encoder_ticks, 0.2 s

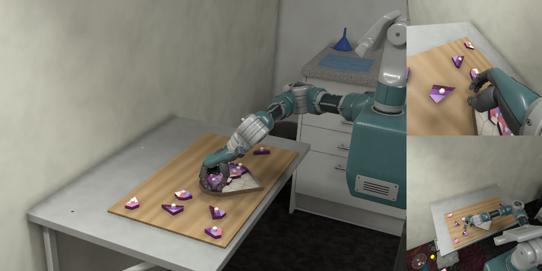R joints 80 27 -90 115 45 -81 78, 479 49 65, 0 0 -100, 97 22 0, 16, tips 15 32 124, 24 62 125, 7 63 125, -10 40 65, -22 39 59. Torso joints 632. Base. Camera -103 1299 849, 41 -82 -41, -89 -45 2
2955,2361,1024,3355,2557,1131,2933,16,15,32,124,24,62,125,7,63,125,-10,40,65,-22,39,59,632,0,0,2048

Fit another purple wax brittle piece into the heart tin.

2951,2227,1020,3329,2544,1009,3069,14,15,34,124,23,62,125,7,61,124,-10,41,64,-21,39,59,631,0,0,2048
